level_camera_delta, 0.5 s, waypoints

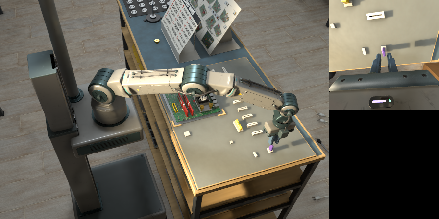R 446 1174 855, 0 100 0, 96 0 27, 16. Base. Camera 1257, 0 75 66, 100 1 0

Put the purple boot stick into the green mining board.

R500534499500496500504 B500500500
